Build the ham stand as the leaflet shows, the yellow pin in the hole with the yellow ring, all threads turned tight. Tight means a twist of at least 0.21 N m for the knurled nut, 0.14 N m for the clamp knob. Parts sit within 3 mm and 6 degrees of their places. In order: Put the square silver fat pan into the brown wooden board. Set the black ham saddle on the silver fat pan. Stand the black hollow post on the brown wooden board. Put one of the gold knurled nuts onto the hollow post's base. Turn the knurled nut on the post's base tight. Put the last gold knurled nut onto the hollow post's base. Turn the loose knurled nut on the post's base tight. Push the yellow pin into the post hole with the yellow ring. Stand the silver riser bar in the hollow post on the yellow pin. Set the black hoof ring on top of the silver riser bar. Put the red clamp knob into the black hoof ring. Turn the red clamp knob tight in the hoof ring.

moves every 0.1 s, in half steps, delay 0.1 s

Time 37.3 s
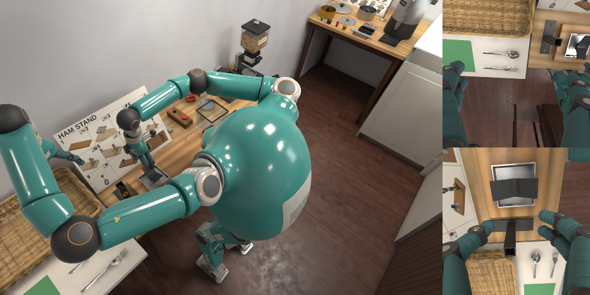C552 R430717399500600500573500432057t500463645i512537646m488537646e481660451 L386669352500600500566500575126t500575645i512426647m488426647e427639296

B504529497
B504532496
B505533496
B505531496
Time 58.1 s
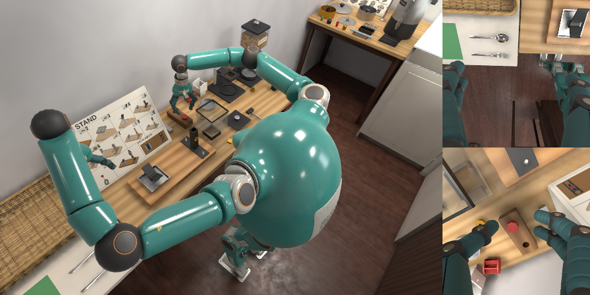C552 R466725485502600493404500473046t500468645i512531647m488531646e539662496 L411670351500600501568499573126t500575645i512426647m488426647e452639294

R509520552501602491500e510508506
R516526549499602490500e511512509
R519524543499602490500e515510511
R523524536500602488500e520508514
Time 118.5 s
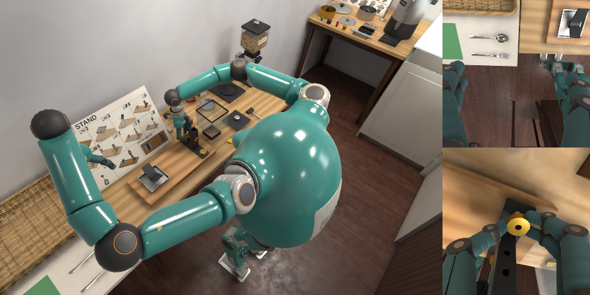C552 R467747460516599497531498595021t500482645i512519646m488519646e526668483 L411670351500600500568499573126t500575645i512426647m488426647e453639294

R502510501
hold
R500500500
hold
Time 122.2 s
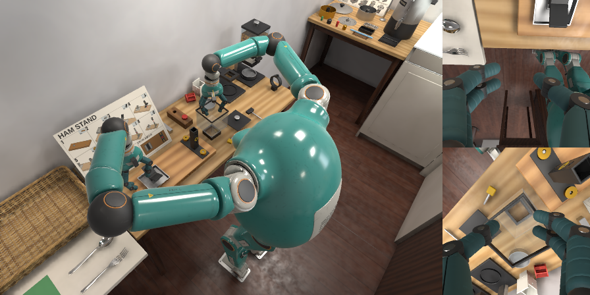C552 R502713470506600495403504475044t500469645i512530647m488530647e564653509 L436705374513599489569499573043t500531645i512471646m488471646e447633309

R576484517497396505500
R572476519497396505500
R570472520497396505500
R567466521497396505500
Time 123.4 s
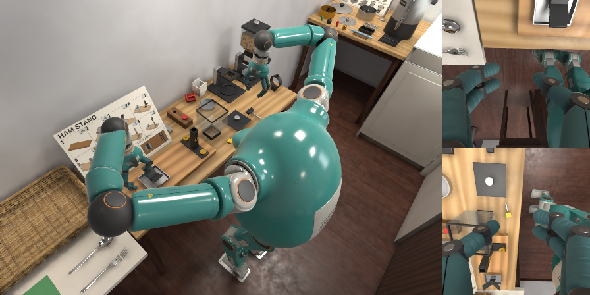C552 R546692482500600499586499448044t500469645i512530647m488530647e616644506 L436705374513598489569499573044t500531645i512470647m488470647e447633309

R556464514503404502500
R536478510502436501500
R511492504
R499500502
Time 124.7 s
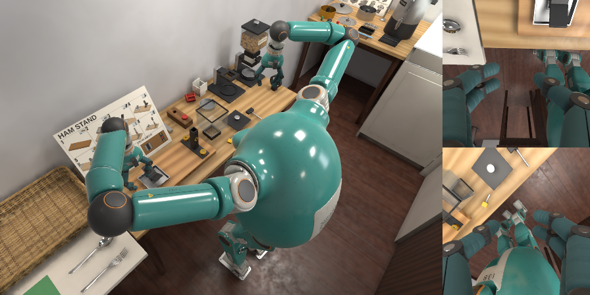C552 R557684484499600500599501511044t500469645i512530647m488530647e630639498 L436705374513598488569500573044t500531645i512470647m488470647e447633309

hold
B501497500
B503493500
B505489500
B507485500
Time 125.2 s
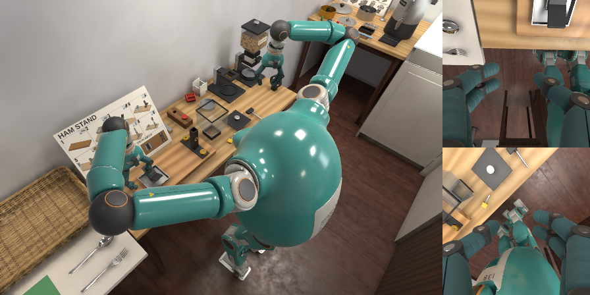C552 R558684486499600501599501511044t500469645i512530647m488530647e631639499 L436705375513599489569499573044t500531645i512470647m488470647e447633310

B508482499
B510479499
B511475499
B512472500
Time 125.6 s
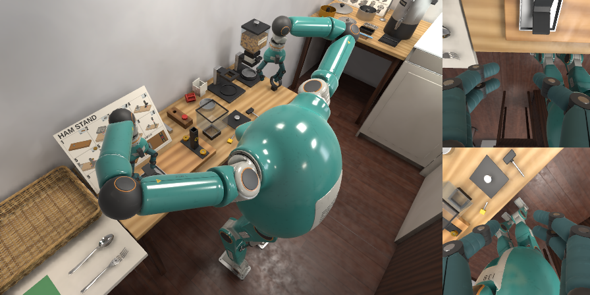C552 R562684496499600501599501511044t500469645i512530647m488530647e635639510 L440705386513599489569499573044t500531645i512470647m488470647e451633322

B513470500
B514468499
B515466499
B516465499
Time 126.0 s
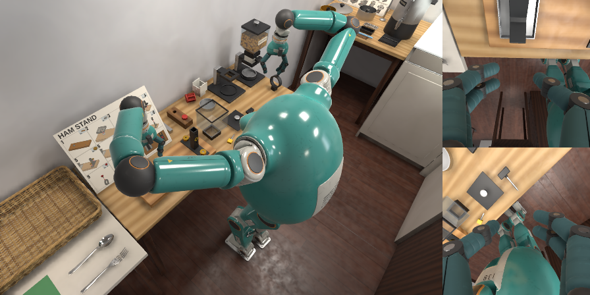C552 R567684509499600500599501511044t500469645i512530647m488530647e639639520 L444705399513598488569500572044t500531645i512470647m488470647e455633332

B517463499
B517462499
B517462500
R500500500 B517462500
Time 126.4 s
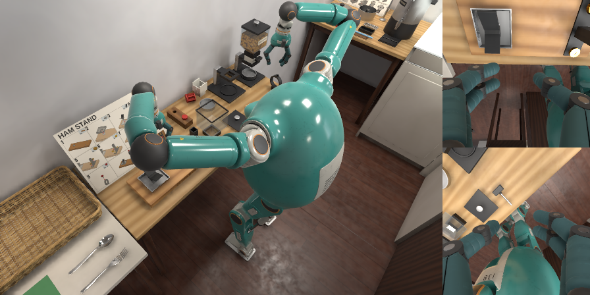C552 R574684528499600500599501511044t500469645i512530647m488530647e646639541 L451705418513598488569500572044t500531645i512470647m488470647e462633353

B517462499
B517463499
B516464499
B515465499
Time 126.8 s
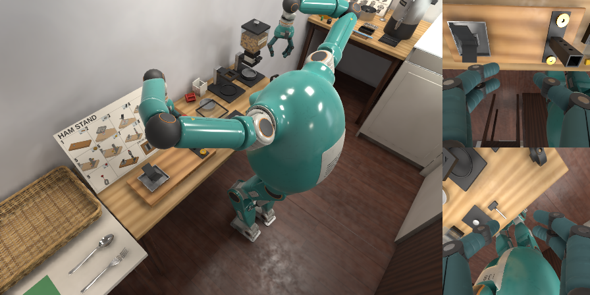C552 R579684543499600500599501511044t500469645i512530647m488530647e651639554 L456705433513598488569500572044t500531645i512470647m488470647e466633366

R501500498500498500500 B515466499
B514469500
B512472500
B511474499
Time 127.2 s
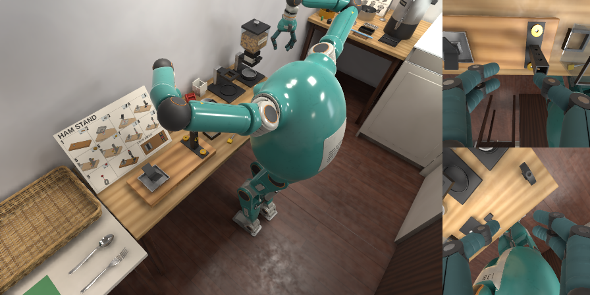C552 R585685558499600500599501511044t500469645i512530647m488530647e657639569 L462705448513598488569500572044t500531645i512470647m488470647e472633382

B510477499
B509481500
B507484500
B506487500
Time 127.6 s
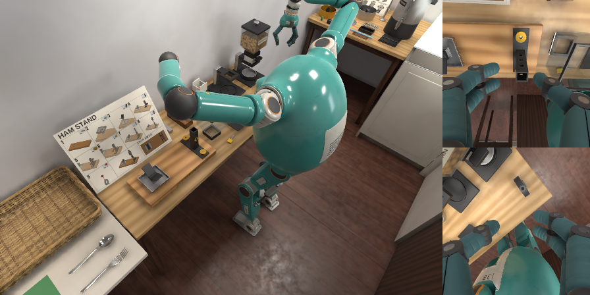C552 R589685568499600500599501511044t500469645i512530647m488530647e662639581 L466705459513598488569500572044t500531645i512470647m488470647e476633394

R499498497 B504491500
B502495500
hold
hold
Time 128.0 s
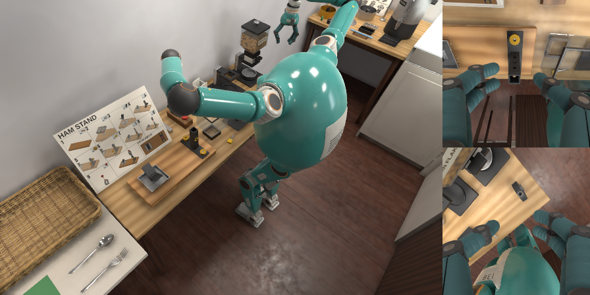C552 R590684571499600500599501511044t500469645i512530647m488530647e663639583 L467705462513598488569500572044t500531645i512470647m488470647e477633397

hold
E513500
E538500
E572500
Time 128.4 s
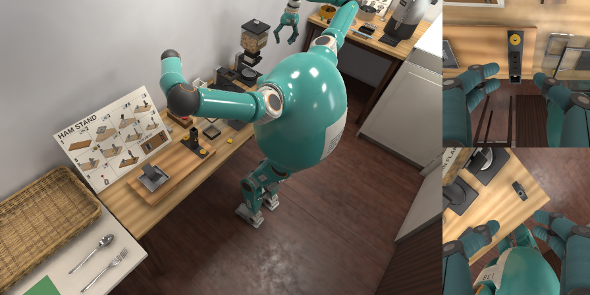C552 R590684570499600500599501511044t500469645i512530647m488530647e663639583 L467705461513598488569500572044t500531645i512470647m488470647e477633397

E604500
E627500
E637500
E633500
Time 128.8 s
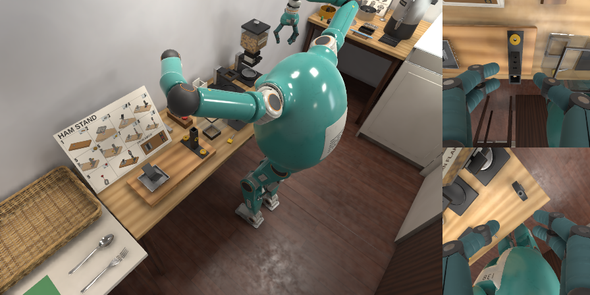C552 R590684570499600500599501511044t500469645i512530647m488530647e663639583 L467705461513598488569500572044t500531645i512470647m488470647e477633397

E614500
E584500
hold
hold
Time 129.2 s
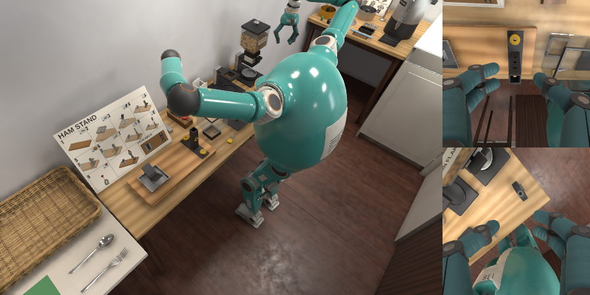C552 R590684570499600500599501511044t500469645i512530647m488530647e663639583 L467705461513598488569500572044t500531645i512470647m488470647e477633397

hold
hold
hold
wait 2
L500534498
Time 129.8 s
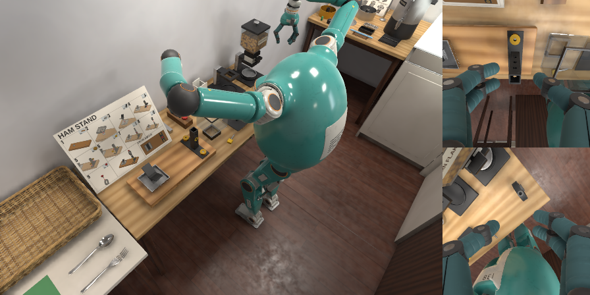C552 R590684570499600500599501511044t500469645i512530647m488530647e663639583 L467705461513598488569500572044t500531645i512470647m488470647e477633397

L500570496
L500596496
L500608498
L502610498e483498549
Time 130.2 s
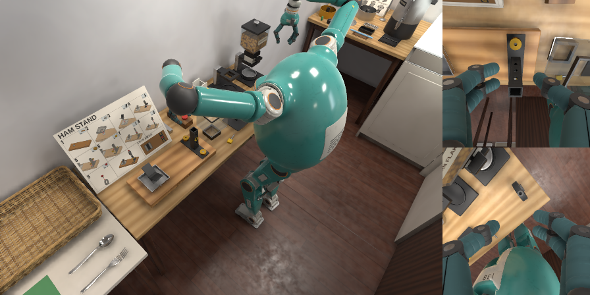C552 R590684570499600500599501511044t500469645i512530647m488530647e663639583 L467718461513598488569500572044t500531645i512470647m488470647e475634399

L502600496500498500500e486496555
L500576498
L500554500
L500528500
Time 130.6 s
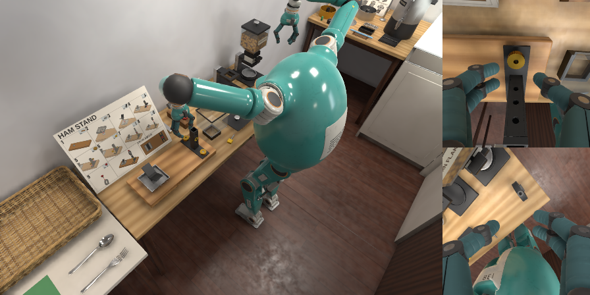C552 R590684571499600500599501511044t500469645i512530647m488530647e663639583 L467739460513598488569500572044t500531645i512470647m488470647e472634411

L500508498
L500500500
hold
hold
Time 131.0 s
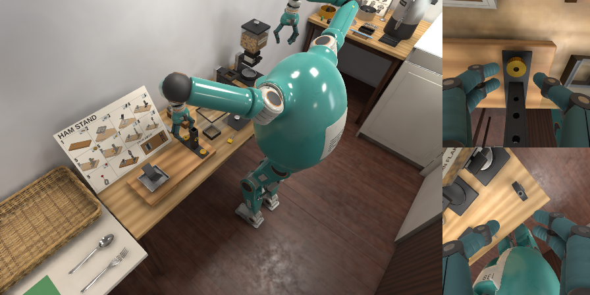C552 R590684570499600500599501511044t500469645i512530647m488530647e663639583 L467743460513598488569500572044t500531645i512470647m488470647e471635413

hold
L500512500
L500526500
L500530500
L498522500
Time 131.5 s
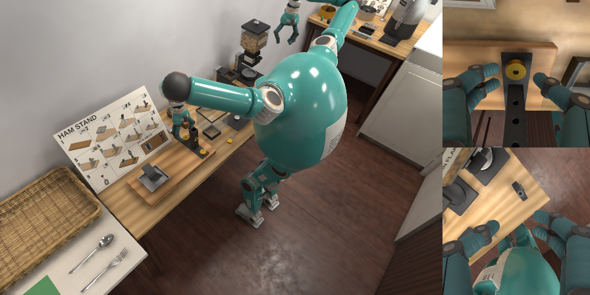C552 R590684570499600500599501511044t500469645i512530647m488530647e663639583 L467746460513598488569500572044t500531645i512470647m488470647e471636414

L500512500
hold
hold
hold
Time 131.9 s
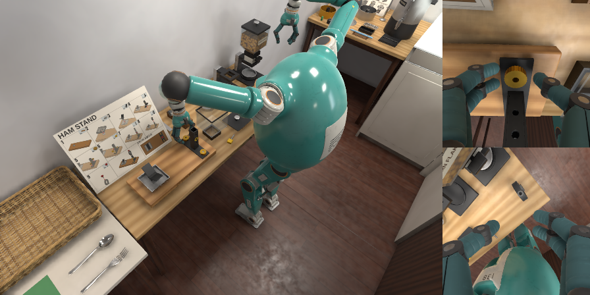C552 R590684570499600500599501511044t500469645i512530647m488530647e663639583 L467749460513598488569500572044t500531645i512470647m488470647e470637416

L489502489
L483502479502500502500
L490502477
L503500480
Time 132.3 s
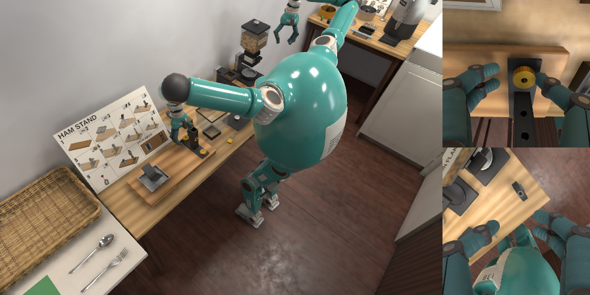C552 R590684571499600500599501511044t500469645i512530647m488530647e663639583 L465749457512599489569500572047t500535646i512470647m488470647e470637413

L507502478t500496500e503496492
L501502478t500494499e504494494
L494500476t500493499e505494488
L490500477t500492499e505498482
